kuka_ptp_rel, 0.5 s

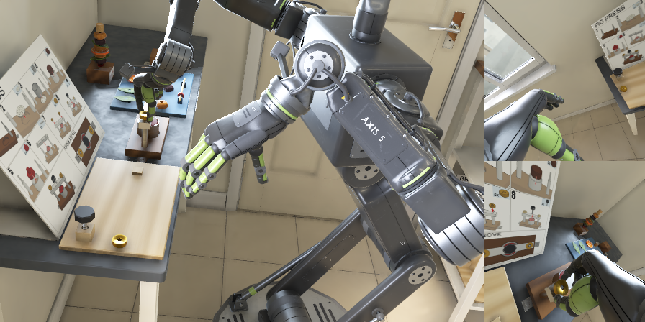R joints 108 30 -116 109 -100 102 -32, 455 -196 120, 0 -2 -100, 31 -95 2, 14, tips 12 25 124, 16 64 125, 6 43 67, -9 40 59, -21 40 54. L joints 100 79 -60 116 87 -94 36, 407 359 324, 0 -1 -100, -100 0 0, 96, tips 15 12 123, 21 -106 124, 4 -106 125, -13 -107 122, -28 -104 102. Torso joints 432. Base. Camera 613 987 806, -28 -78 -56, -96 26 13

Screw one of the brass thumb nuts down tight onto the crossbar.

R: PTP_REL {A1 -6.97, A2 -5.18, A3 4.46, A4 -27.38, A5 27.45, A6 10.25, A7 40.88}
R: GRIP(0.0)
R: SET_thumb({thumb_x 0.6, thumb_y 1.1, thumb_z -0.3})
R: SET_middle({middle_x 0.1, middle_y 1.0, middle_z -1.5})
R: SET_ring({ring_x -0.2, ring_y 1.5, ring_z -1.2})
R: SET_little({little_x -0.4, little_y 0.7, little_z -1.0})
L: PTP_REL {A1 0.02, A2 -0.06, A3 0.00, A4 0.12, A5 -0.03, A6 -0.05, A7 0.15}
